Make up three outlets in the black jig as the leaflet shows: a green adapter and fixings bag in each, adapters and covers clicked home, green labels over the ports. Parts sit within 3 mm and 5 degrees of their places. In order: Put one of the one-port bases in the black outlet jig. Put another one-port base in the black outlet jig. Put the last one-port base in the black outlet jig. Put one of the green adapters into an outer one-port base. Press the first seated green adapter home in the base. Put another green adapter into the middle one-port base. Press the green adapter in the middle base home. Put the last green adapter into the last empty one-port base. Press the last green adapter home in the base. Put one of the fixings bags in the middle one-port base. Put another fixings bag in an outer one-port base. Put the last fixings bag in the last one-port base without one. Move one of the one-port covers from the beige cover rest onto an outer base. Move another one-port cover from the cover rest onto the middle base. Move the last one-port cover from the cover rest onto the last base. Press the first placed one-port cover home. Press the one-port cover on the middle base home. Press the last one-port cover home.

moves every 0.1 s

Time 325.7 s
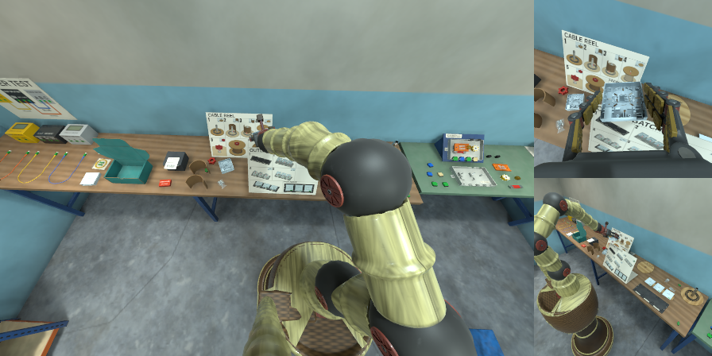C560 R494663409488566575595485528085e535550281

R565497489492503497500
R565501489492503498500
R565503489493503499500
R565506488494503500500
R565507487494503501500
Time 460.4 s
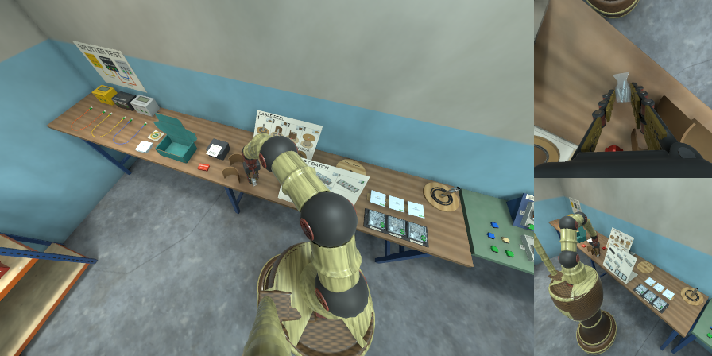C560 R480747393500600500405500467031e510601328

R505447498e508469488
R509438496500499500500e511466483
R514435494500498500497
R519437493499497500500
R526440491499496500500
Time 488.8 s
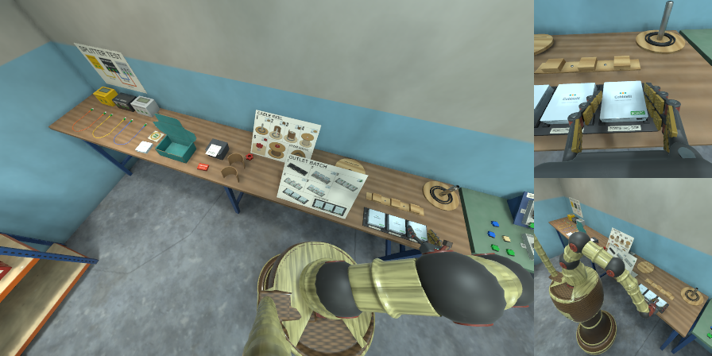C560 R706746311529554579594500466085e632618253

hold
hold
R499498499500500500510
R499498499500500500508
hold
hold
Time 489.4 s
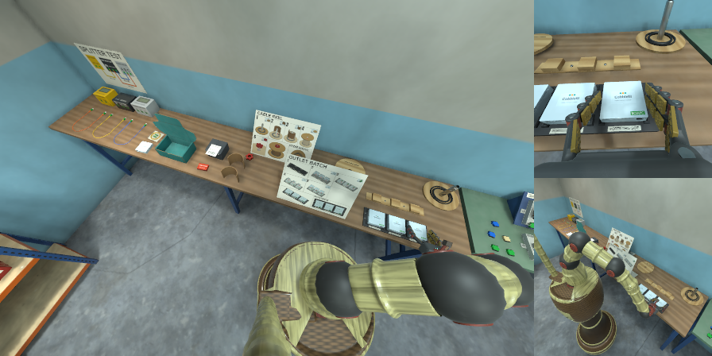C560 R706746311529554579594500466093e632618253

hold
hold
R499494499
R499485499
R499479499
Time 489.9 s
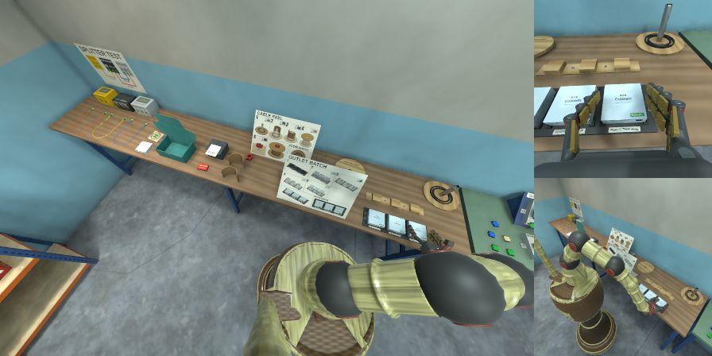C560 R706744310529554579594500466093e631616253

R499479499
R498486499
R499492499
hold
hold
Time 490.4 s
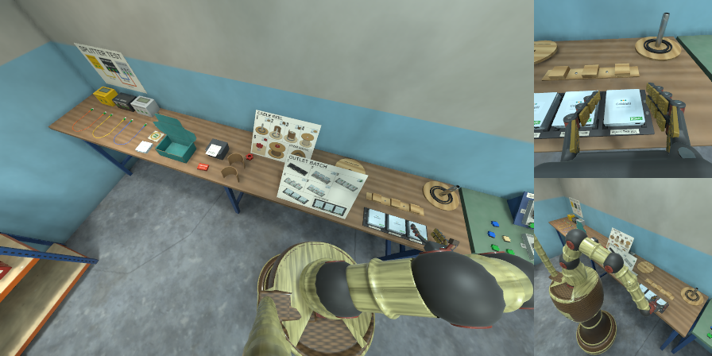C560 R706738310529554579594500466093e630611253

hold
R488488504500500500460
R476479508500500500460
R466479513499500500460
R458487516
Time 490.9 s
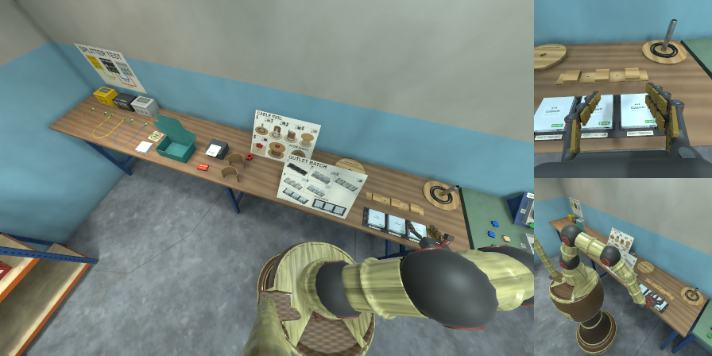C560 R695732315529555578594499465088e625603255

R456492517500499501460
R457496516500499501460
R457498516500499501460
R456500516499499501460
R456501517499499500460
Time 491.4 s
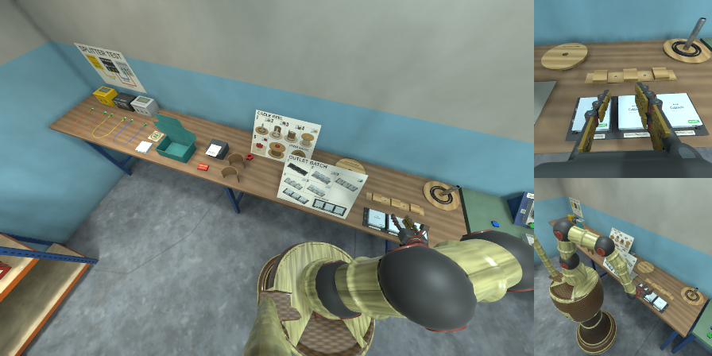C560 R675731323528557577594500466050e613596261

R456503517500500500460
R458508515500500501460
R464513513
R477515508
R489515503
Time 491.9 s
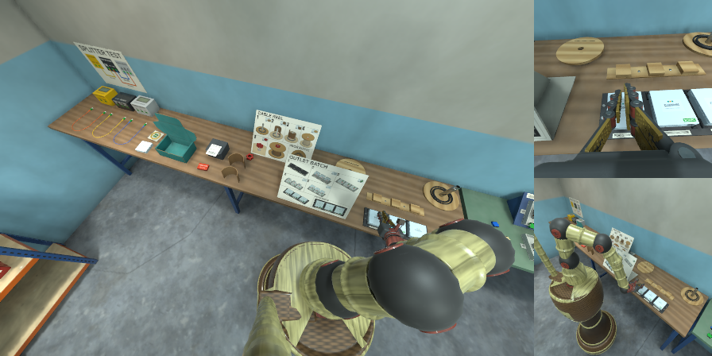C560 R656737330528558577594500465000e607597267

R496511500
R499506499
R498504498
R499503499
R499502499
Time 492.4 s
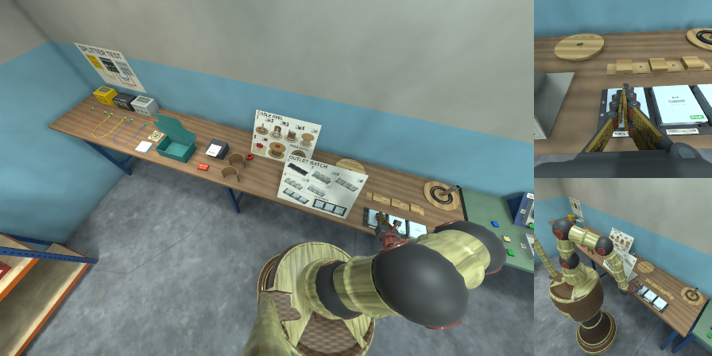C560 R656741331528557577594500466000e608601268

hold
hold
hold
R498503499
R498508499
R498511499
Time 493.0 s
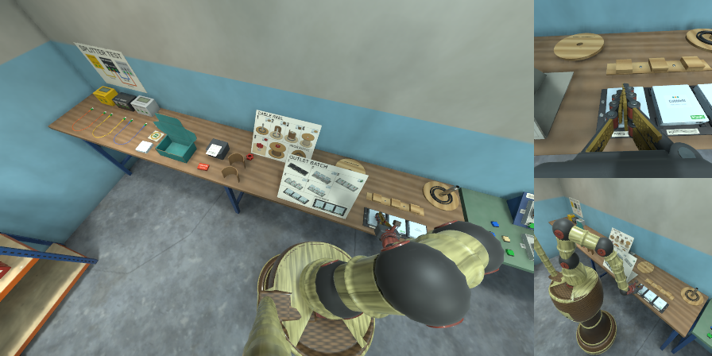C560 R656742331528556578594500466000e609603268

R498513499
R499513499
R498512500
R498509500
R498504500
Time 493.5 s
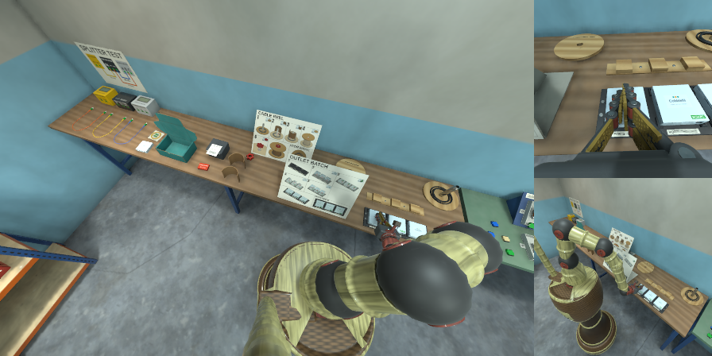C559 R657742331528556578594500466000e610604269

R498501500498500501500
R498499499
R498499499
hold
R498499499
hold
R500498498
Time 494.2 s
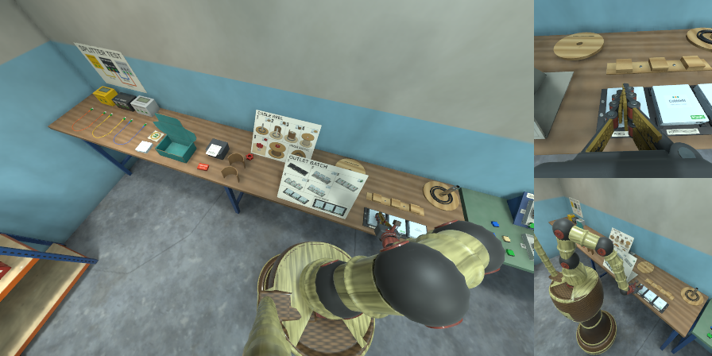C560 R656742331528557577594500466000e608602268

R508493495
R519488491
R536489486
R547494481
R547499481
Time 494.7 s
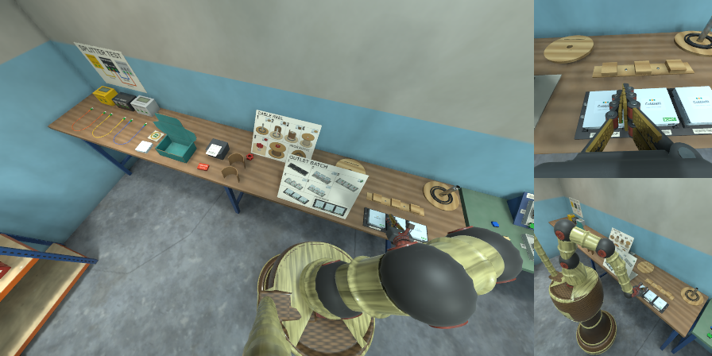C560 R670739325528557577594500466000e614602263

R537503484
R521507491
R507511496
R500512498
R498513498
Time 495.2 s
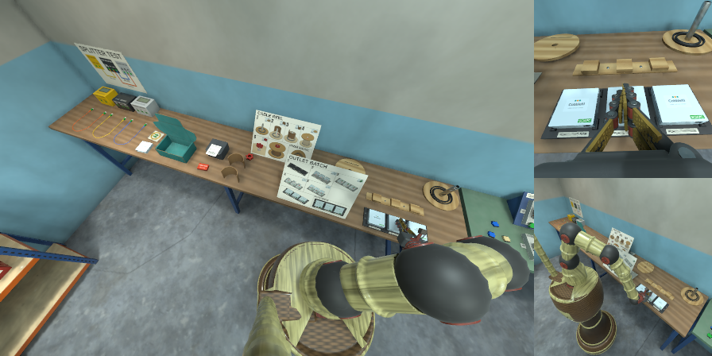C560 R681742322528556578594500467000e621607261

R498514499
R498511499
R498503499
R501494498
R517489492
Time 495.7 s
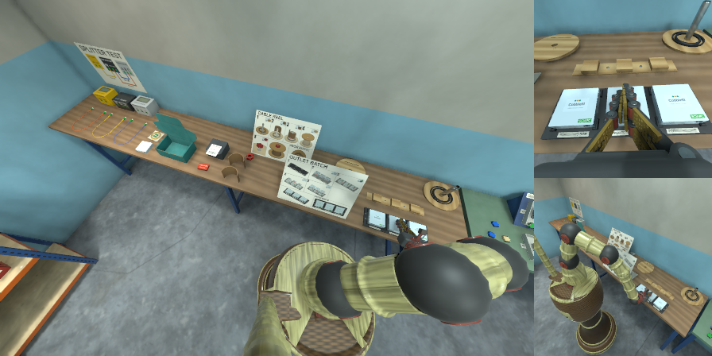C560 R681742321528557577594501466000e621607260

R535487486
R543490482
R543496482
R536501486
R526504490
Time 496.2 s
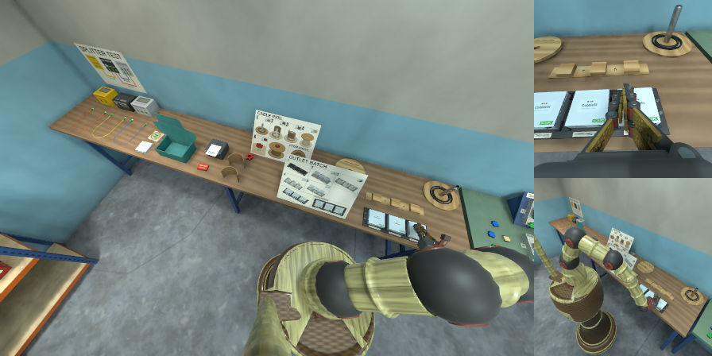C560 R701740314527557577594501466000e629610255

R513507495
R503510497
R499511498
R498513499
R498514499
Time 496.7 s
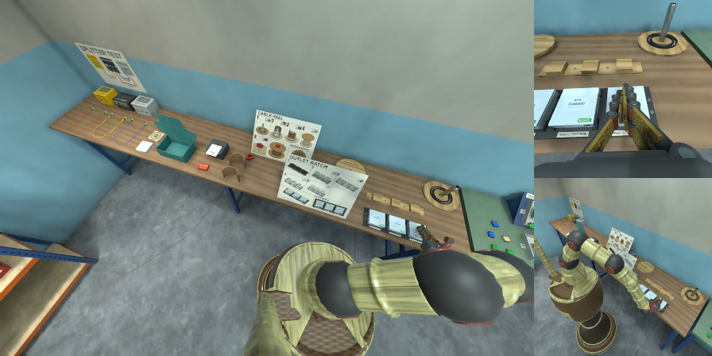C560 R707742313528556578594500466000e633615255

hold
hold
R498503499498501501540
R497494499498501501540
R495484496498500500540
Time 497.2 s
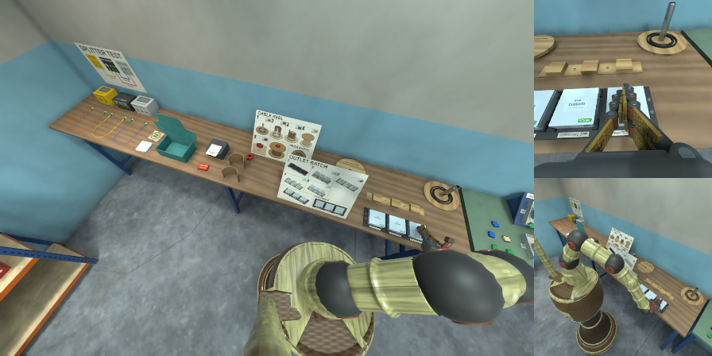C560 R707742312528557578594501466000e632614254

R491475493499500500540
R485472490500500500540
R483475488500500500540
R483479487500499500540
R484481487500499500540
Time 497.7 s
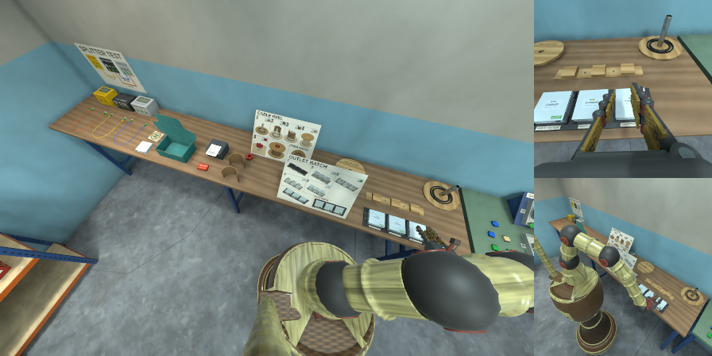C560 R700730307528558577594500466036e625601252

R484483486500500500540
R483483486500500500540
R482482486501499500540
R483483486501499500540
R489489491500499501539
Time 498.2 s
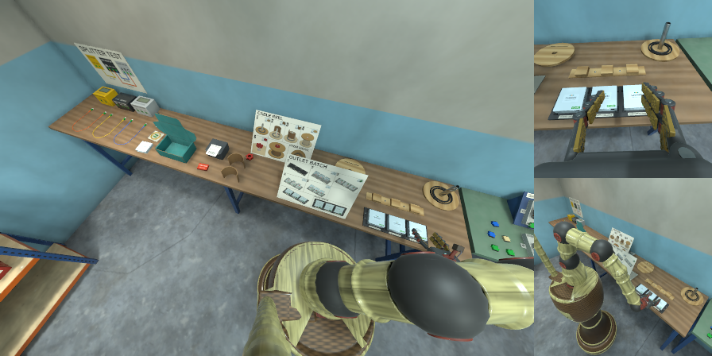C560 R691722300528557577594500465081e618591247

hold
hold
hold
hold
hold
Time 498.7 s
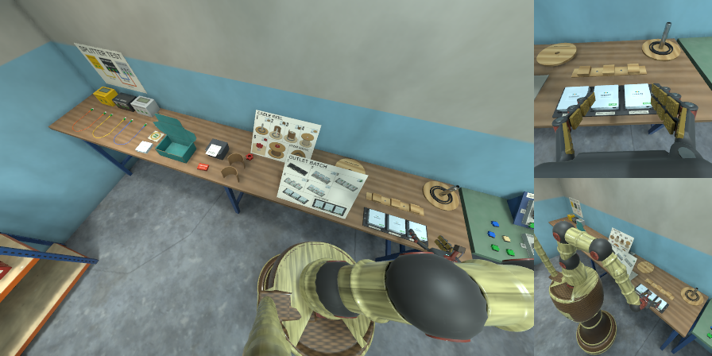C560 R690721300527558577594500466111e618590247

hold
R498498499
hold
hold
hold
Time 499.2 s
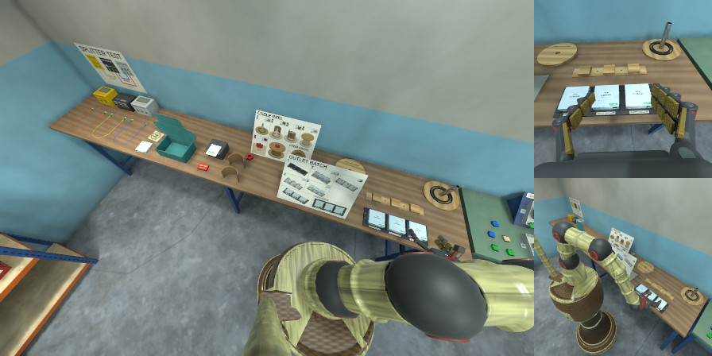C560 R690721300527558577594500466111e618590247

hold
hold
hold
hold
hold
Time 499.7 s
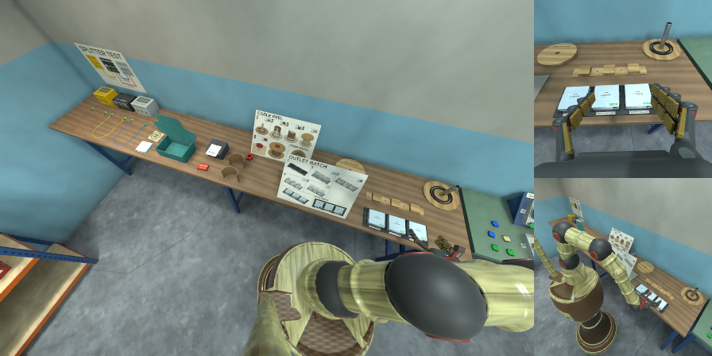C560 R690721300527558577594500466111e618590247

done
